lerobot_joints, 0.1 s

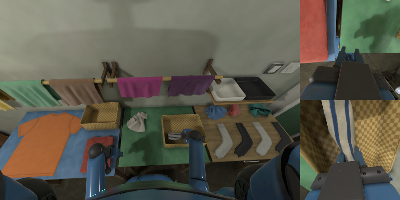R joints 14 -13 102 6 -66 -104, 431 -280 819, 40 0 -92, 92 -2 40, 30. L joints 9 -26 124 16 -92 -8, 302 187 882, 14 -26 -96, -4 -97 26, 29. Torso joints 765. Base. Head -3 52. Camera 106 -4 1684, 62 -3 -78, -5 -100 0
{"right_j1.pos": 14.0, "right_j2.pos": -13.2, "right_j3.pos": 102.1, "right_j4.pos": 6.2, "right_j5.pos": -66.4, "right_j6.pos": -104.2, "right_grip.pos": 32, "left_j1.pos": 8.7, "left_j2.pos": -26.1, "left_j3.pos": 124.3, "left_j4.pos": 16.1, "left_j5.pos": -92.4, "left_j6.pos": -8.4, "left_grip.pos": 31, "t1.pos": 764.8, "forward.pos": 0.0, "left.pos": 0.0, "turn_left.pos": 0.0, "pan.pos": -3.0, "tilt.pos": 51.6}

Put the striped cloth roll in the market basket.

{"right_j1.pos": 13.4, "right_j2.pos": -12.6, "right_j3.pos": 102.0, "right_j4.pos": 4.8, "right_j5.pos": -69.7, "right_j6.pos": -103.2, "right_grip.pos": 29, "left_j1.pos": 8.7, "left_j2.pos": -26.1, "left_j3.pos": 124.3, "left_j4.pos": 16.1, "left_j5.pos": -92.4, "left_j6.pos": -8.4, "left_grip.pos": 31, "t1.pos": 764.9, "forward.pos": -0.1, "left.pos": 0.0, "turn_left.pos": 0.0, "pan.pos": -3.0, "tilt.pos": 51.6}
